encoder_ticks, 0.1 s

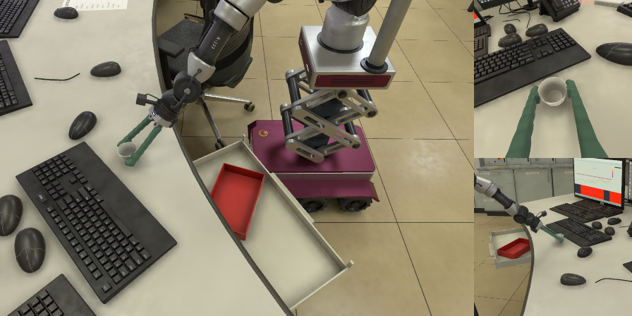R joints -36 65 0 72 -143 10 -33, 733 469 140, 68 36 -63, 48 -88 1, 56. Torso joints 128. Camera 454 1045 845, -4 -62 -78, -100 2 4
1640,2792,2045,2863,417,2166,1678,56,128

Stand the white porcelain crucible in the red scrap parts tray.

1628,2747,2044,2911,426,2170,1674,48,128
